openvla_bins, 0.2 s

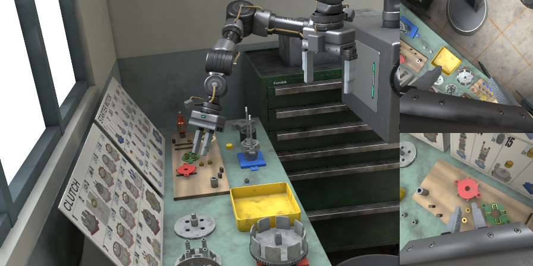R 0 56 1486, -24 97 0, -74 -19 64, 25. L 286 -114 1051, 10 92 39, 52 28 -80, 110. Base. Camera 1490, -10 -92 -39

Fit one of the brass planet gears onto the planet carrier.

128 131 129 128 128 128 57 128 128 128 128 128 128 255 128 128 128
